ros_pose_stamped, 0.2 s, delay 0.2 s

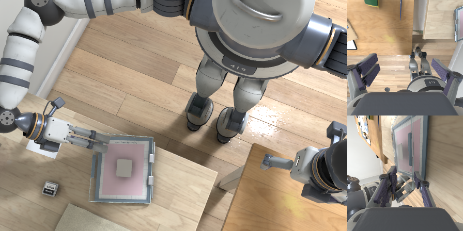R 416 -263 72, -17 75 -63, 17 -61 -77, 41. L 342 181 271, 0 0 -100, 0 -100 0, 120. Camera 488 -16 925, -25 -11 -96, -39 92 0
right_pose: {position: {x: 0.4160, y: -0.2628, z: 0.0715}, orientation: {x: -0.897, y: -0.116, z: 0.041, w: 0.425}}
right_gripper: {position: 0.0411}
left_pose: {position: {x: 0.3424, y: 0.1812, z: 0.2713}, orientation: {x: 1.000, y: 0.000, z: 0.000, w: 0.001}}
left_gripper: {position: 0.1200}

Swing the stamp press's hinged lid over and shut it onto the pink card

right_pose: {position: {x: 0.4193, y: -0.2757, z: 0.0444}, orientation: {x: -0.877, y: -0.108, z: 0.051, w: 0.466}}
right_gripper: {position: 0.0410}
left_pose: {position: {x: 0.3422, y: 0.1811, z: 0.2723}, orientation: {x: 1.000, y: 0.000, z: 0.001, w: 0.000}}
